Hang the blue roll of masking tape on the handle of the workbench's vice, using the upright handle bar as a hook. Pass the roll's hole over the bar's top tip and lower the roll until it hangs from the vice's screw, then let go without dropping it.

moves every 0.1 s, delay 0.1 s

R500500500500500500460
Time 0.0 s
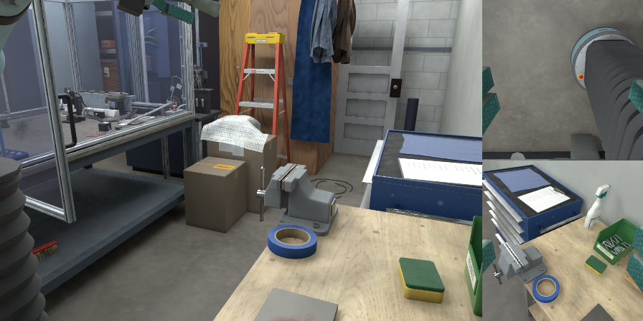C517 R484485420586534537544487411120e449476341 L306555504500600500592500460120e277456470

R501503501500500500460
R504507503500501501460
R509516507499502503460
R514526511498502504467
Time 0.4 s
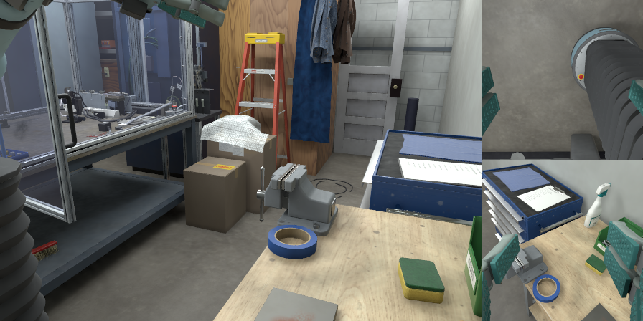C517 R486487421586536536543487411073e451477342 L306555504500600500592500460120e277456470

R517534514498503505500
R520540516499504506500
R521545515499504506500
R520546513498504506500
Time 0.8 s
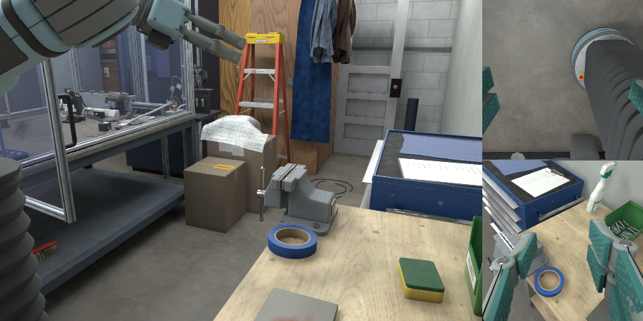C517 R494503428585543532540489409050e461486351 L306555504500600500592500460120e277456470

R520547511499504506500
R519545508499503506500e512547513
R519546507500503506500e508544510
R519548506500503505500e502530505
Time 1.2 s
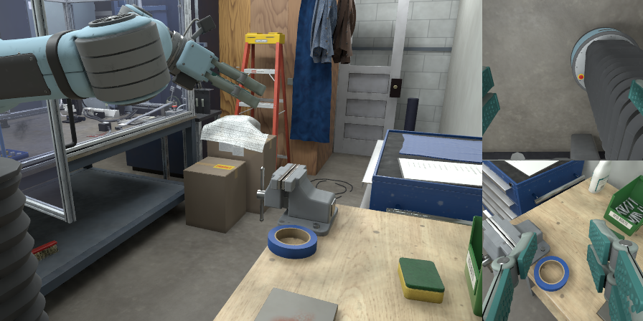C517 R503523432582551527536490407050e467502358 L306555504500600500592500460120e277456470

R518548504500502505500e501520503
R518548502500502505500e498530502
R517548500500502504500
R517548499501502504500
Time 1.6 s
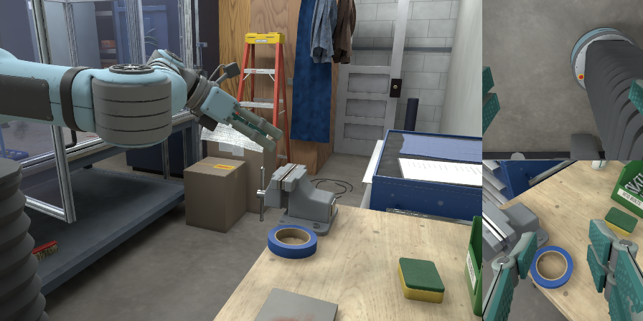C517 R512544434579557524533493406050e468515360 L306555504500600500592500460120e277456470

R516550498501502504500
R515549497501501504500
R515548496502501503500
R515549494502502503500
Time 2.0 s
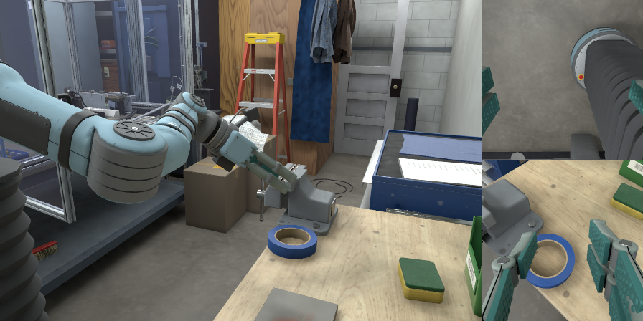C517 R519566433576561522531496405050e464532361 L306555504500600500592500460120e277456470

R513546494501501503500
R511541494501501503500
R507531495501501502500
R504520497
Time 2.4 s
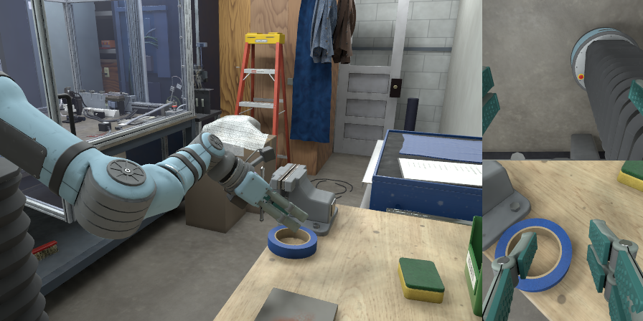C517 R525585430573564522529499404050e459545362 L306555504500600500592500460120e277456470

R502510498
hold
hold
hold
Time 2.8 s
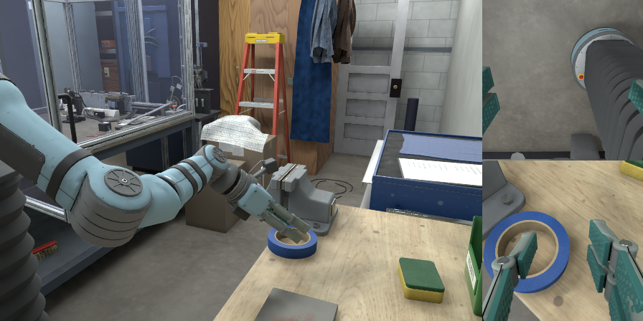C517 R526589430573564522529499404050e457548363 L306555504500600500592500460120e277456470

R500501500
R503506501
R506511502
R509517502501500500500
R510521502
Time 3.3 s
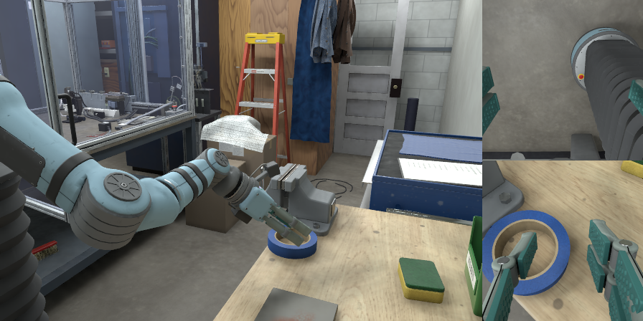C517 R527592430573564522529499404050e456551365 L306555504500600500592500460120e277456470

R507520502
R503516501
R501512500
R501508500
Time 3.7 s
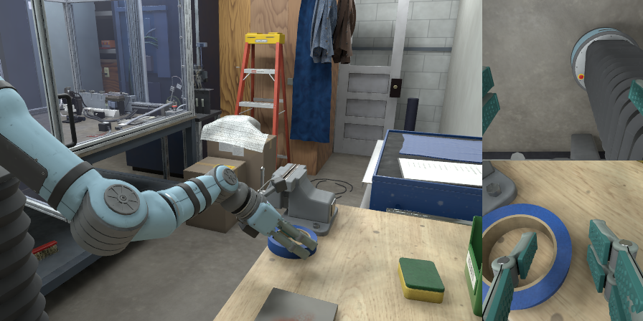C517 R530600431573564523529500404050e453556370 L306555504500600500592500460120e277456470

R500504500
hold
hold
hold
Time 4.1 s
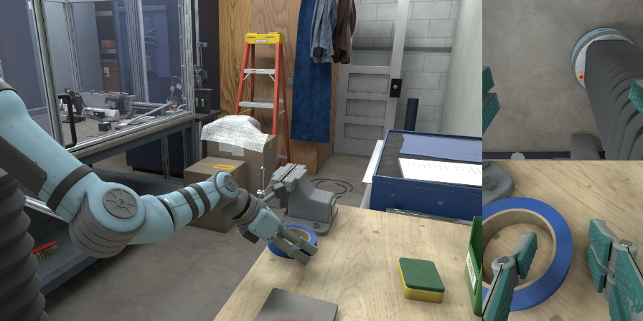C517 R531602431573564523529500404050e452557371 L306555504500600500592500460120e277456470

R500499500500500500460
R500499500500500500460
R500500500500500500460
R500500500500500500467
hold
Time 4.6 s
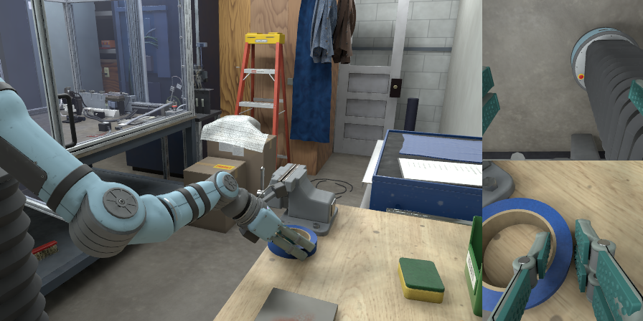C517 R531602431573564523529500404019e452557371 L306555504500600500592500460120e277456470

hold
hold
hold
R499494500500500498500
R496487501499500496500
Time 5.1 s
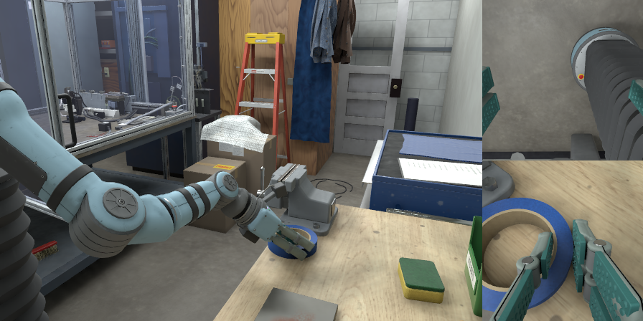C517 R531602431573564522529500404019e452557371 L306555504500600500592500460120e277456470

R488479503498500493500
R478474506496499490500
R467474509495498487500
R459475512495498484500
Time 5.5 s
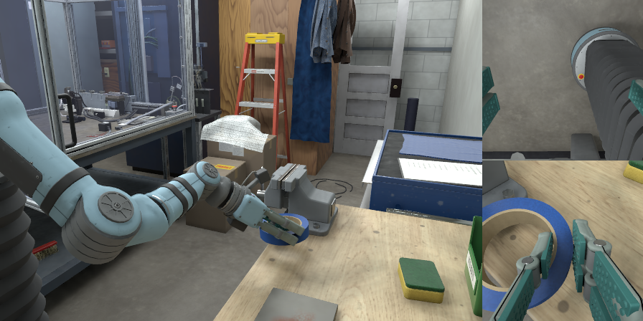C517 R523593433581556521530492405019e451557367 L306555504500600500592500460120e277456470

R456478515496498483500
R456481519496498483500
R461481526496498483500
R466479534496498483500
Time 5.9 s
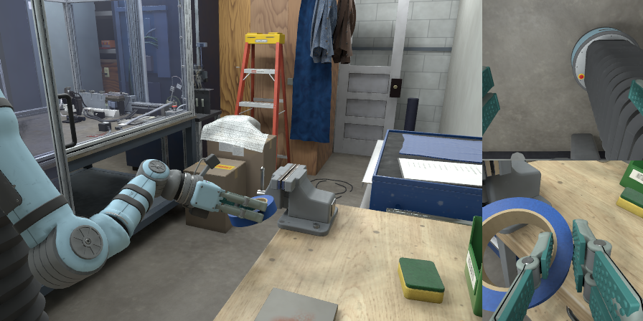C517 R504583440591536520530478407019e438569369 L306555504500600500592500460120e277456470

R474478541495498484500
R481478545495498485500
R488479548495498486500
R493479550495498486500
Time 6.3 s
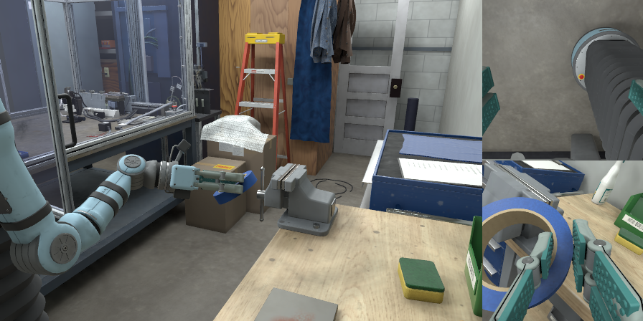C517 R494574457597516519524464410019e418579389 L306555504500600500592500460120e277456470

R501483550494498486500
R507488550493498487500
R513497541492498490500
R516503531492498493500
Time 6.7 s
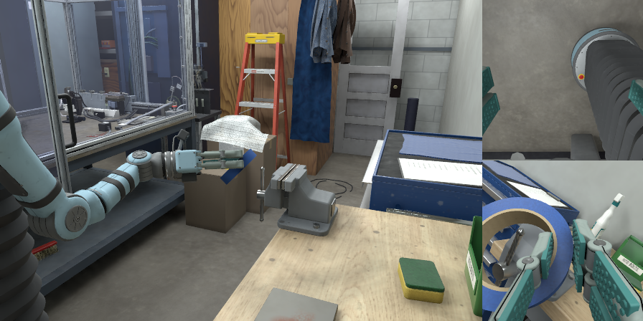C517 R496568478598497518515452414019e414575411 L306555504500600500592500460120e277456470

R514506518494498496500
R510505508496499499500
hold
R501501500
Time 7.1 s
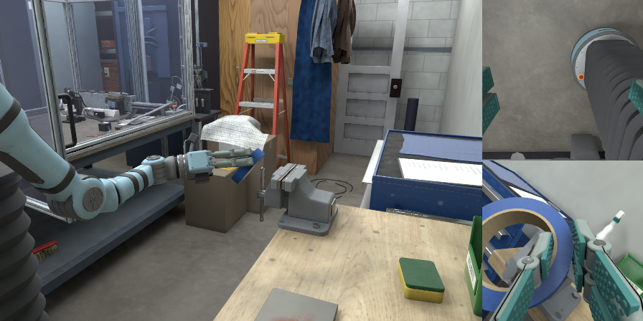C517 R502570485598493519512444418019e419569419 L306555504500600500592500460120e277456470

hold
hold
R504502499
R508505497500501499500
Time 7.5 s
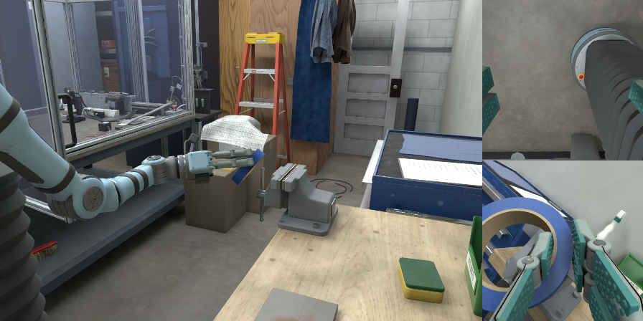C517 R502571485598494520513444418019e419569420 L306555504500600500592500460120e277456470

R513509495
R516512494499501500500
R514512494
R509511496499500500500
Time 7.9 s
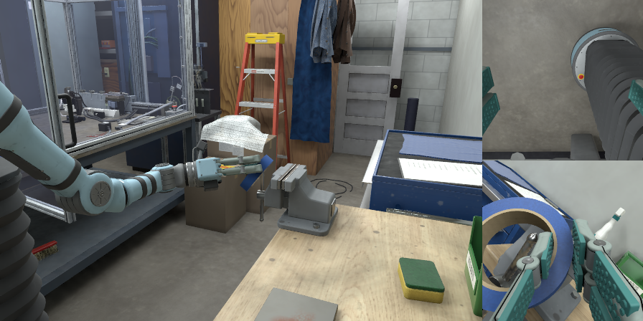C517 R508575483598492518511443419019e423567420 L306555504500600500592500460120e277456470

R505510498
R501510499
R499509500499500499500
R499508501499500498500
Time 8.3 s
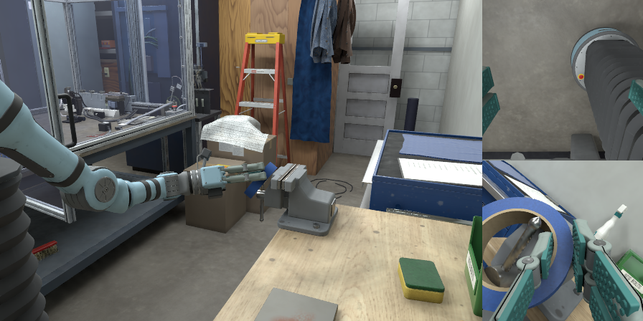C517 R509580482598492519510442419019e425565421 L306555504500600500592500460120e277456470

R500507500499501497500
R499506500499500496500
R499505501498500497500
R500503501499500498500
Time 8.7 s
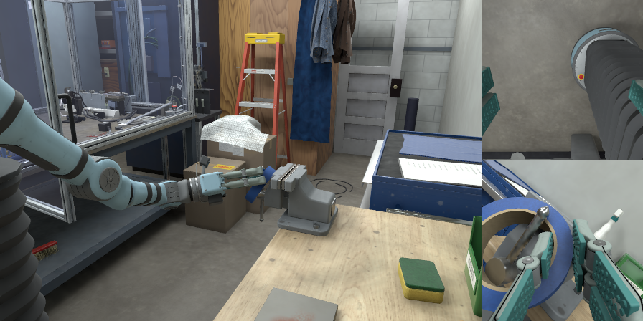C517 R509583482597486519507440420019e426562426 L306555504500600500592500460120e277456470

R500501500500500499500e504486511
Re502492506
hold
hold
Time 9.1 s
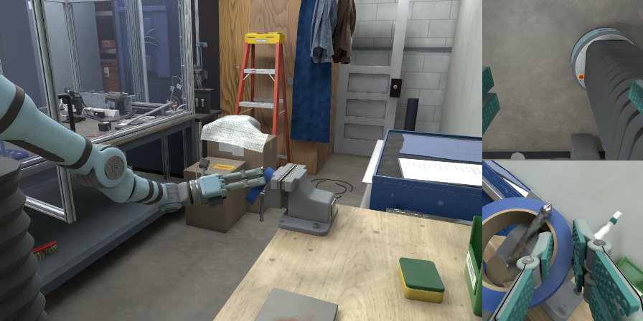C517 R509583482597485519506439421019e428557430 L306555504500600500592500460120e277456471

R500500500500500500517
hold
hold
hold
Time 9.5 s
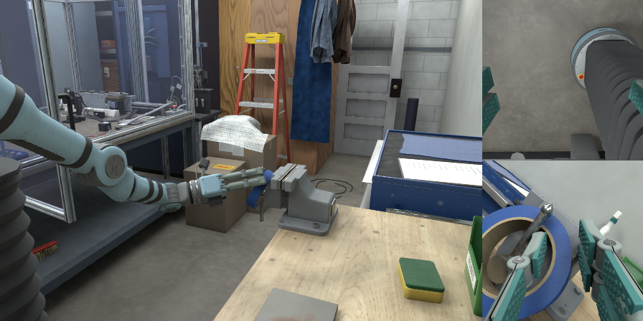C517 R509583482597485519506439421036e428556430 L306555504500600500592500460120e277456471

R499500500e499504498
R495499501
R490498501
R480495501
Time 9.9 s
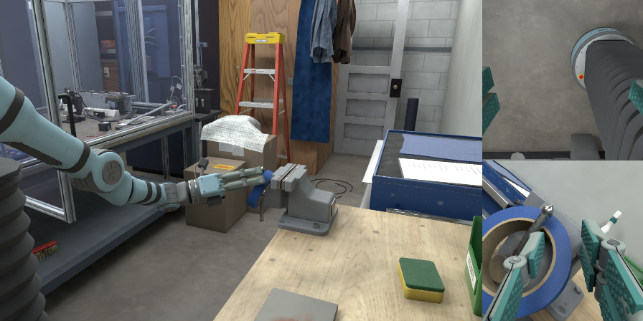C517 R508583483597485519506439421036e427559428 L306555504500600500592500460120e277456471

R470493501500500499540
R462492501500500499540
R458491502500500499540
R464492502500500499540
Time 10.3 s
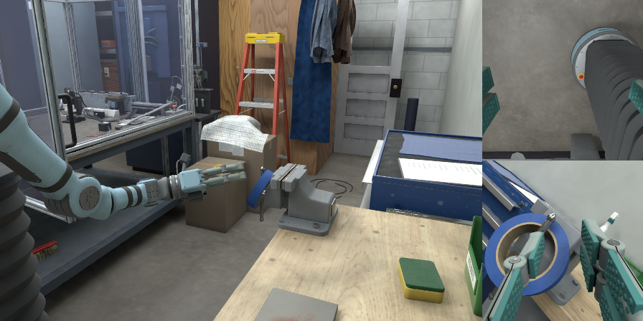C517 R494580484597486519507439421036e417569421 L306555504500600500592500460120e277456471

R475494501500500499540
R488497500501500498540
R496499500501500498526
R500500500500500499500
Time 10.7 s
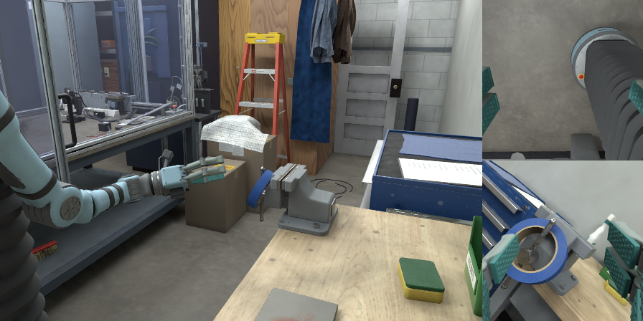C517 R484578484597485519506439421090e408572418 L305555504500600500592500460120e277456471

hold
hold
hold
hold
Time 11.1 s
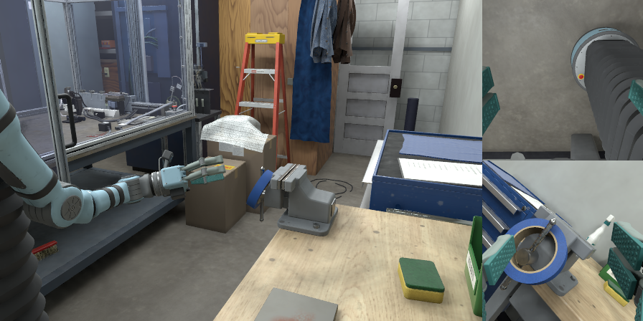C517 R485578484597485519506439421090e408572419 L306555504500600500592500460120e277456471

hold
hold
hold
hold
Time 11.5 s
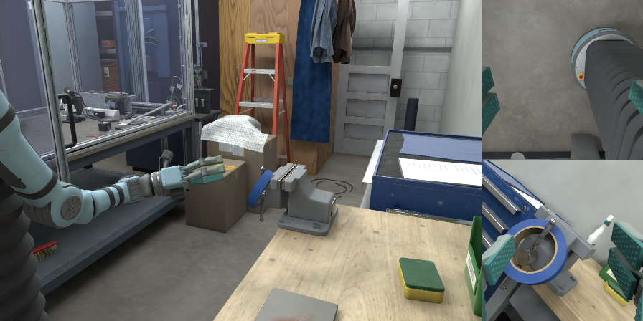C517 R485578484597485519506439421090e408572419 L306555504500600500592500460120e277456471

done
